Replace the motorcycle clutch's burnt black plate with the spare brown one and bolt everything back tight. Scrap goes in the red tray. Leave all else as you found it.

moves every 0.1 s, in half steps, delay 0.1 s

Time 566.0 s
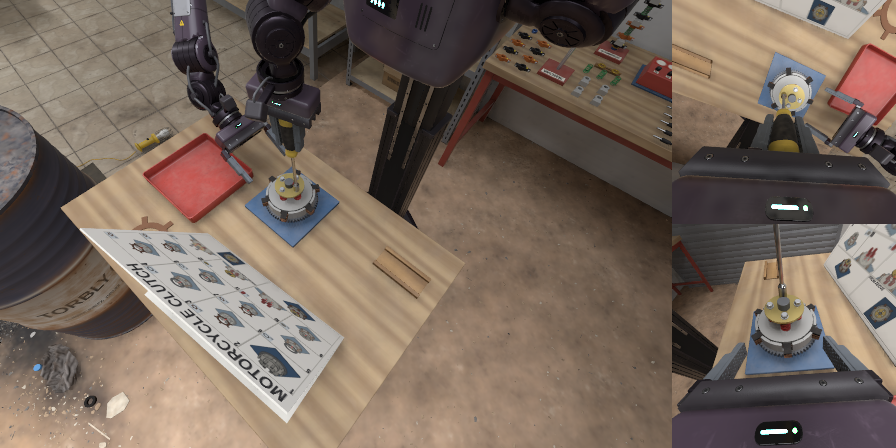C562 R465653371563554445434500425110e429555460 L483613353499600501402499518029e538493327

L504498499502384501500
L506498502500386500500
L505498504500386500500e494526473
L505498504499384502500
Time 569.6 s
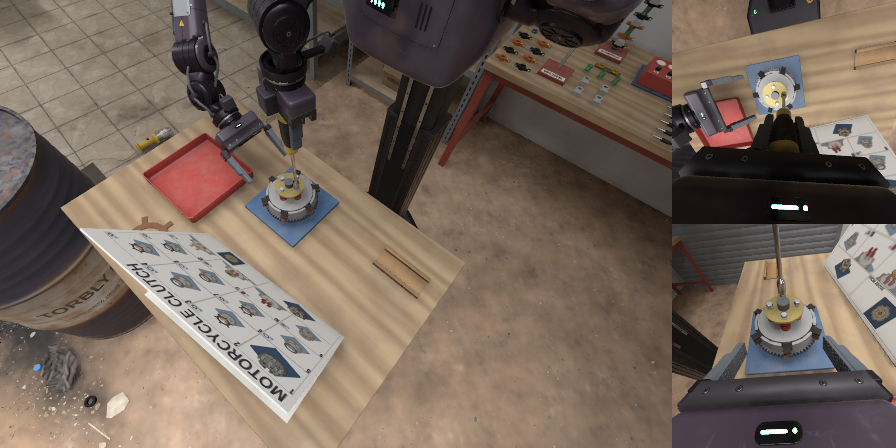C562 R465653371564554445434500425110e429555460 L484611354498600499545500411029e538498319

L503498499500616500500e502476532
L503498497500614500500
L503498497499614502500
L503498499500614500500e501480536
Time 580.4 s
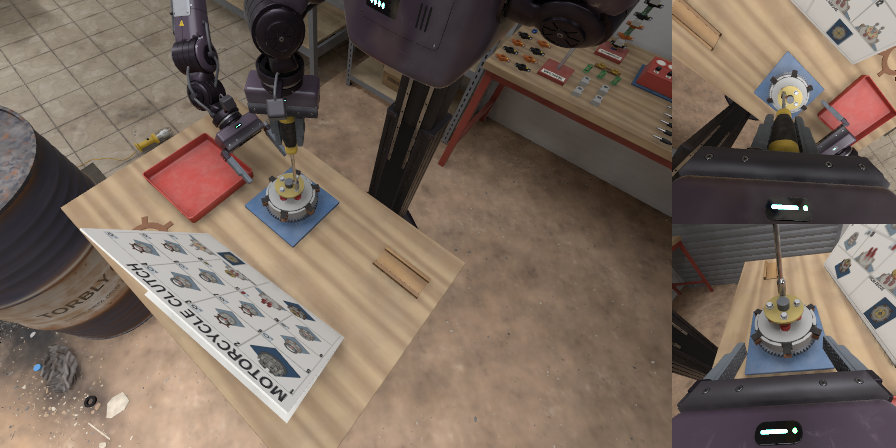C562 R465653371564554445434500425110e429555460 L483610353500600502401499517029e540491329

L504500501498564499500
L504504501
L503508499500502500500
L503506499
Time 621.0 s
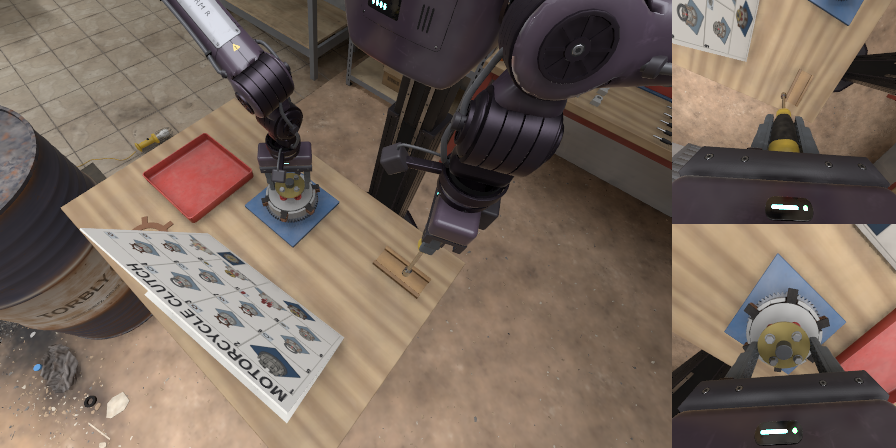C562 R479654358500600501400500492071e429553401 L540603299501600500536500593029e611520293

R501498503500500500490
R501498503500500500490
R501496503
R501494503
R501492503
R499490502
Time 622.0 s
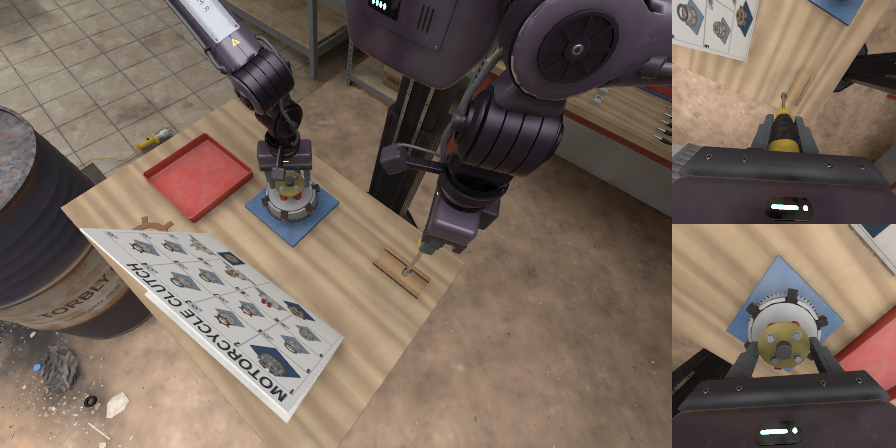C562 R479652358500600501400500493071e429552401 L540603299501600500536500593029e611520293

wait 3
R499498504
R496498505
hold
hold
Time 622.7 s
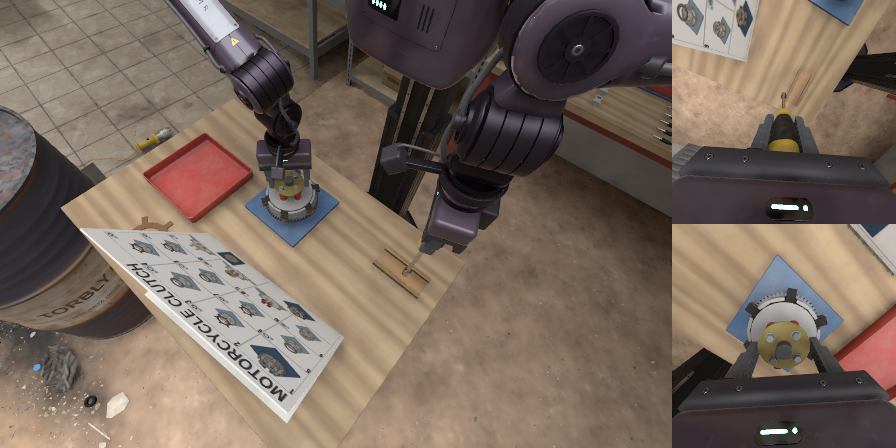C562 R478652358500600501400500493071e429552402 L540603299501600500536500593029e611520293

hold
R501478503
R499464504498502499500
R493472508500512500500
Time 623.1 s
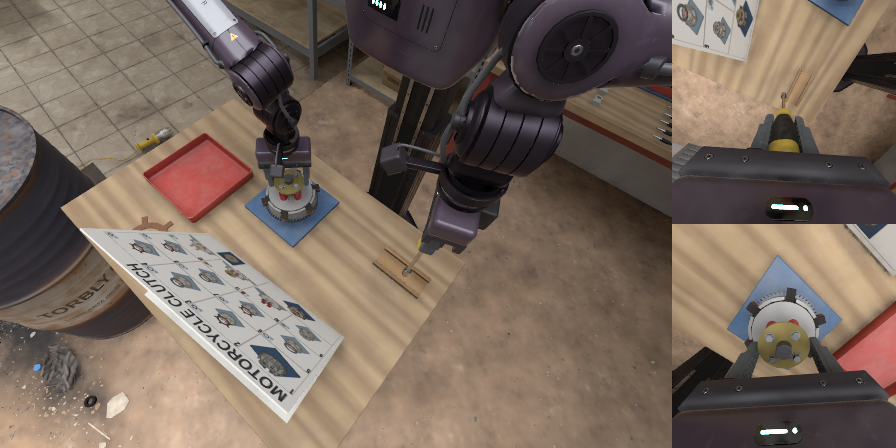C562 R478649358500600500400500493071e428550403 L540603299501600500536500593029e611520293

R484490516500524500500
R469498524500542500500
R458500533500556500500
R452498537500566500500
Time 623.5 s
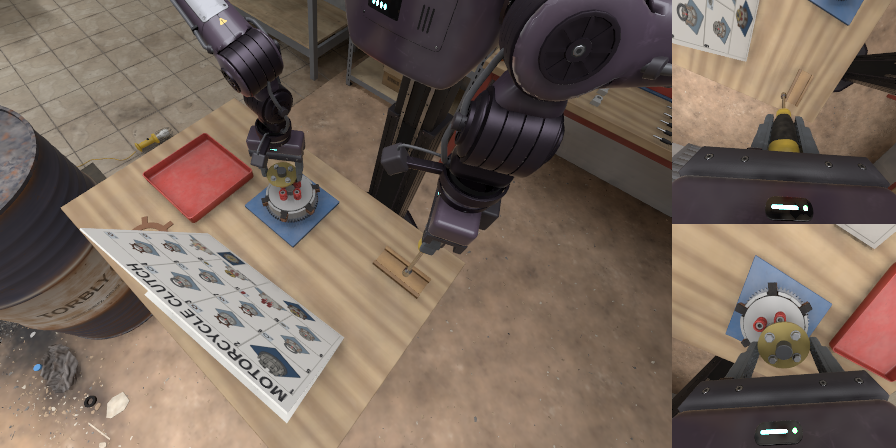C562 R472648363500600500403500523071e425550411 L540603299501600500536500593029e611520293

R450498539499570502500
R448498538499572502500
R448498538500572500500
R450498539500572500500
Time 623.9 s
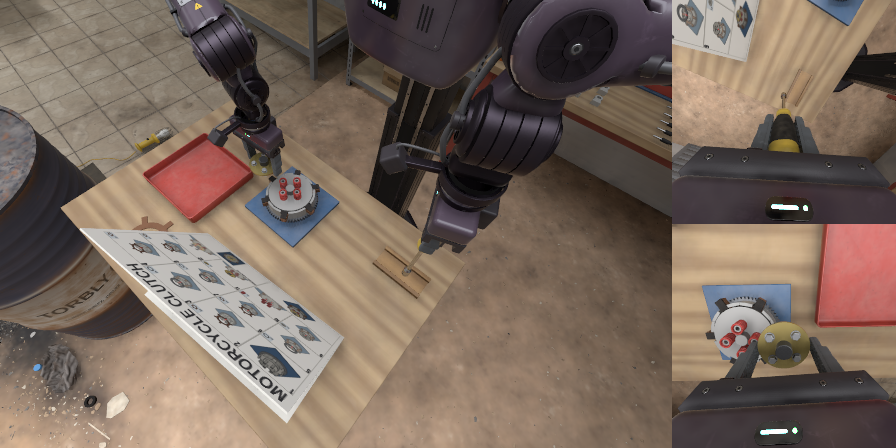C562 R461648371500600500429500571071e423551427 L540603299501600500536500593029e611520293

R450500539500572500500e499492561
R450508539500570500500
R453522535499566502500
R464548528499552502500
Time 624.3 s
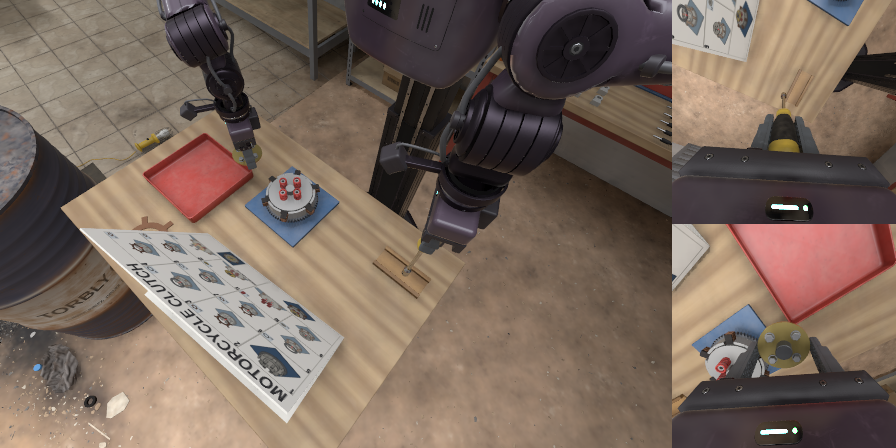C562 R450650379500600500475500597071e423551440 L540603299501600500536500593029e611520293

R474564521500536500500
R488556511500520500500 L502498501
R496538505
R501516503
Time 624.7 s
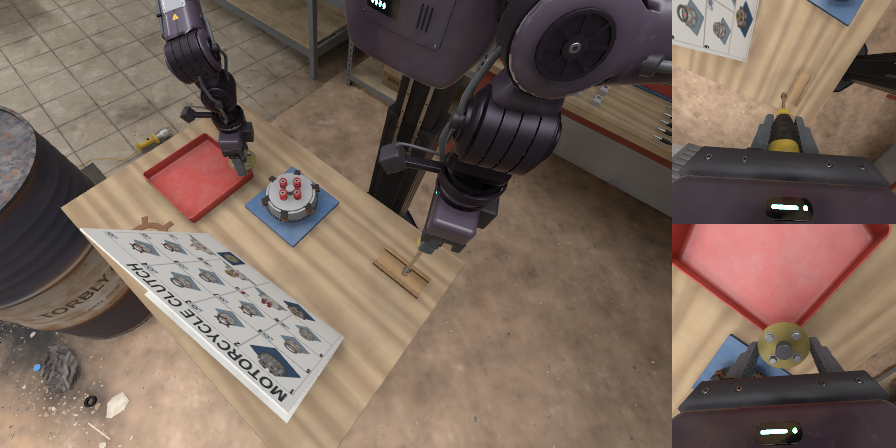C562 R446662381500600500493500600071e424556441 L540603299501600500536500593029e611519293

R502502501
hold
hold
hold
hold
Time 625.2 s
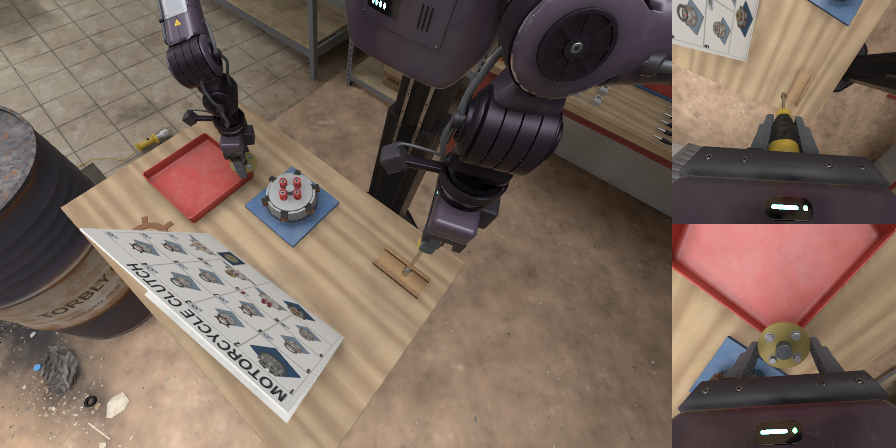C562 R446663381500600500492500600071e424556441 L540603299501600500536500593029e611519293

hold
R502498501
hold
R502498501
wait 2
R504514501
R506530500
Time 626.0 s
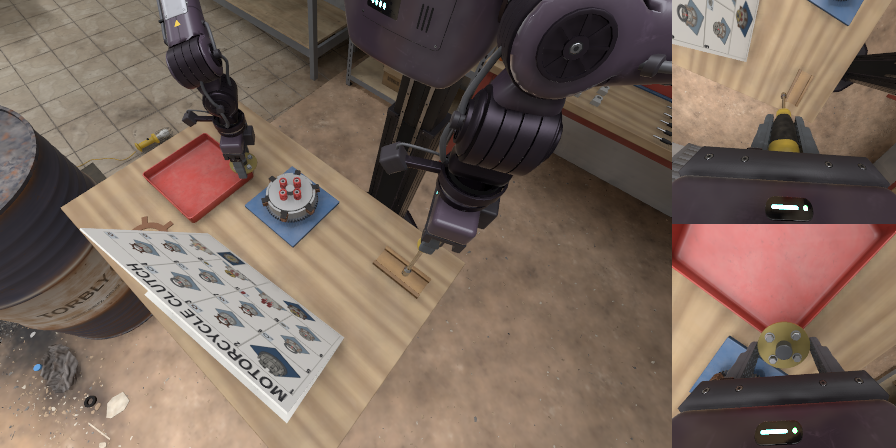C562 R446663381500600500492500600071e424556441 L540603299501600500536500593029e611519293

R504530499
R500518500
R501508503
hold
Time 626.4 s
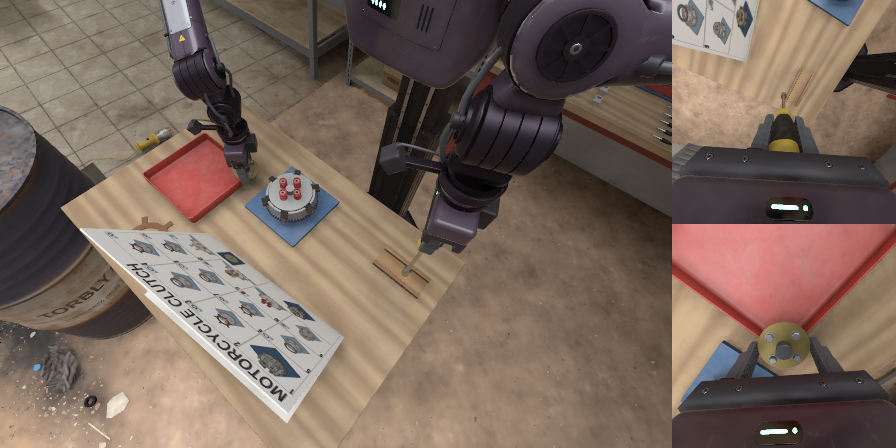C562 R446669381500600500492500600071e424559439 L540603299501600500536500593029e611519293

hold
hold
R502498501500502500516
hold
hold
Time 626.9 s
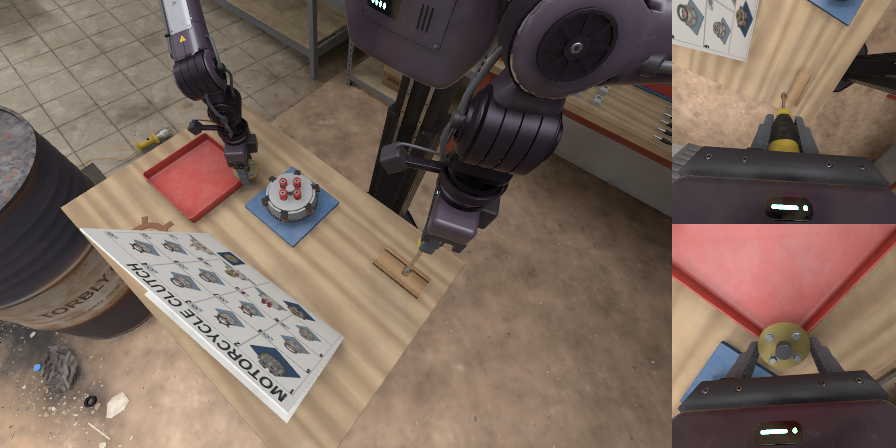C562 R447669381500600500493500600071e424559439 L540603299501600500536500593029e611519293

hold
hold
hold
R501496503
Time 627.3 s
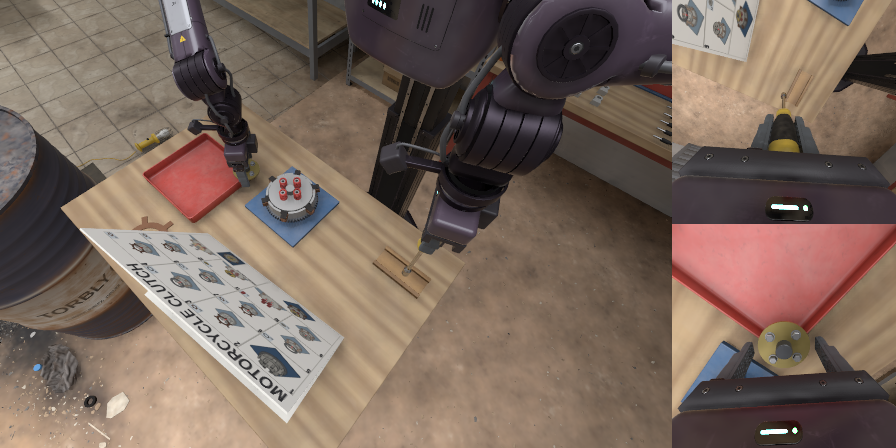C562 R447669381500600500493500600087e424559439 L540603299501600500536500593029e611519293

R501478503
R502456501500500500460
R504430499500498500460e497470510
R511416497500492500460e496462507
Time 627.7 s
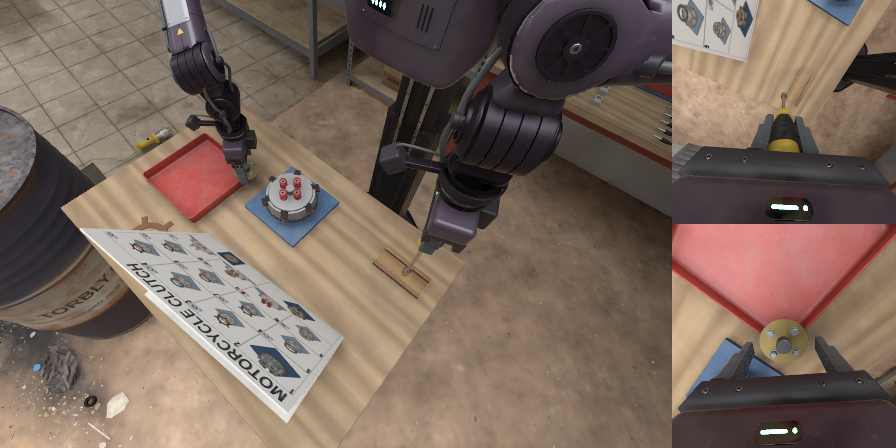C562 R447664380500600500493500600087e424557440 L540603299501600500536500593029e611519293

R536434484500476500500
R567464469500460500460
R587486457502448501472
R598496449502440501500
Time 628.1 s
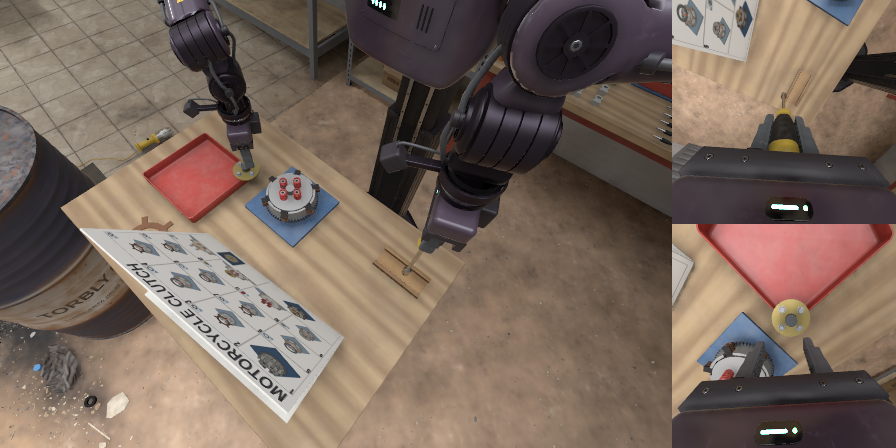C562 R457651376500600500471500596047e423553431 L540603299501600500536500593029e611520293

R602500449500436500500
R599498454500440500500e522508385
R578498466500452500500e524500407
R552498477500468500500e518494437
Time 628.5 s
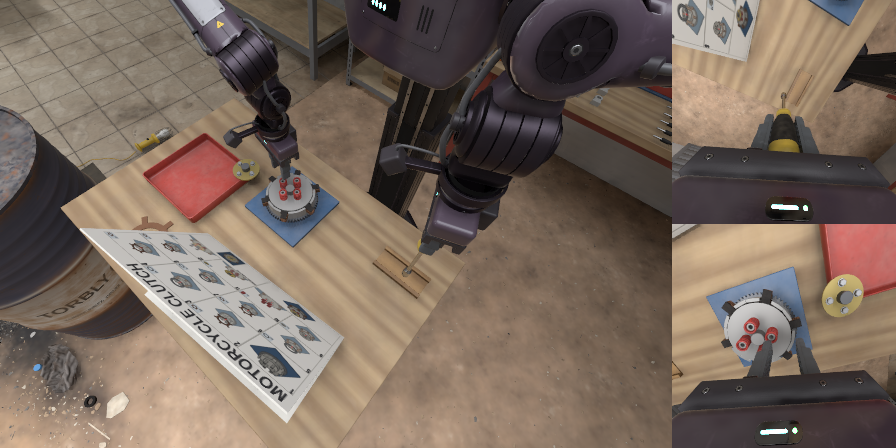C562 R478650364499600500432499573033e427555407 L540603299501600500536500593029e611519293

R524500491499484497500e512494470
R507500498
hold
R499498504
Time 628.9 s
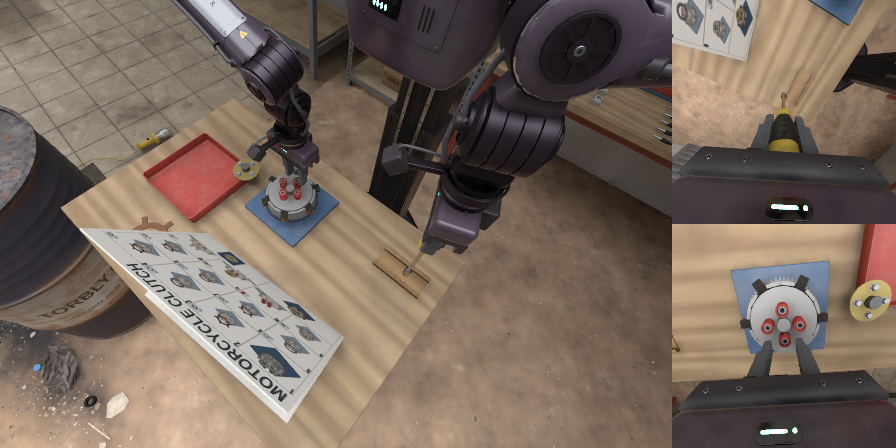C562 R483651362500600500424500565033e428554403 L540603299501600500536500593029e611520293

hold
hold
R501514503
R501530504
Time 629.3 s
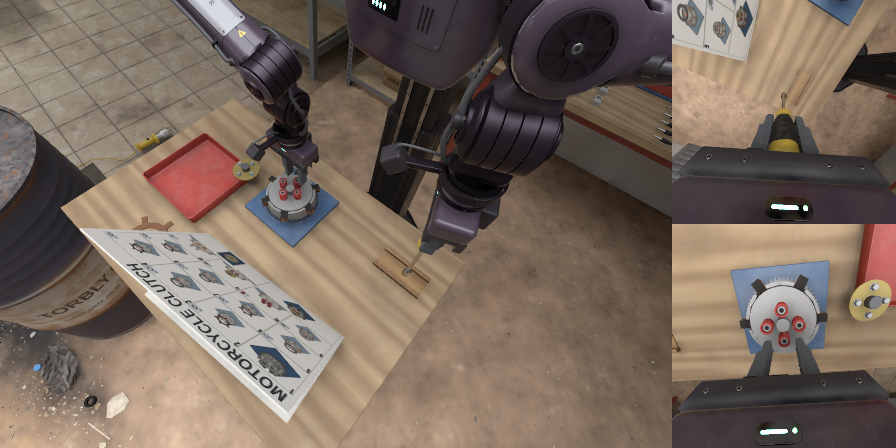C562 R483651362500600500424500565033e428554403 L540603299501600500536500593029e611520293

R499534504499500502500
R499526502499500502467
R501514503
hold
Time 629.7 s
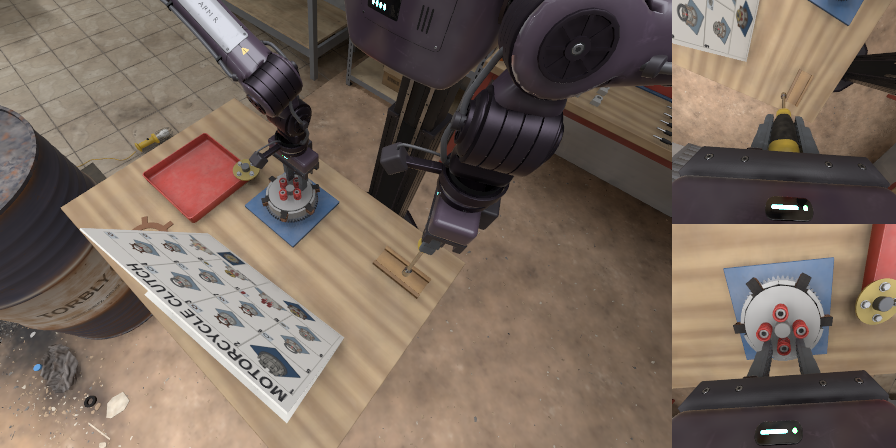C562 R483657362499600500424500565033e429558402 L540603299501600500536500593029e611520293

hold
hold
hold
R499496502
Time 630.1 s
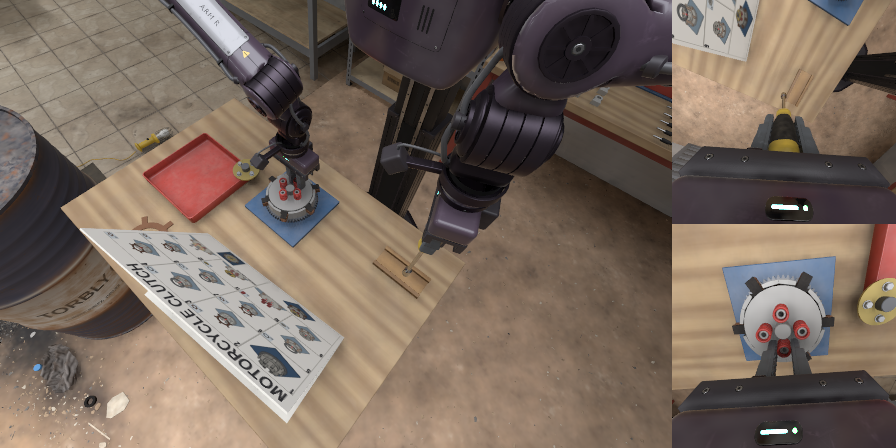C562 R483658362499600500424500565018e429558402 L540603299501600500536500593029e611520293

R499476502
R501454503
R501450503
R504460499e501466490
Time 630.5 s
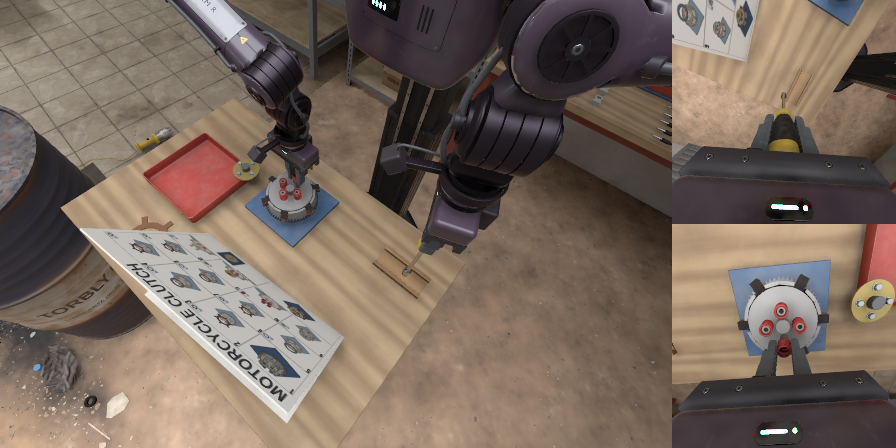C562 R483651362500600499424500565018e429555403 L540603299501600500536500593029e611520293

R522476490e512462464
R543492478e526484443
R566506464e543512425
R582520453e556528415
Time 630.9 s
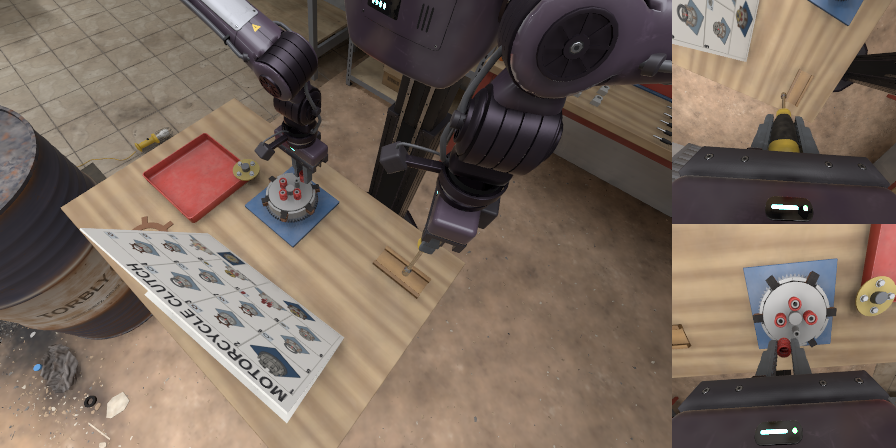C562 R492648357500600500424500565018e434551391 L540603299501600500536500593029e611519293

R587548452500500500500e569542415
R582574455
R560588469
R535586484e541566484
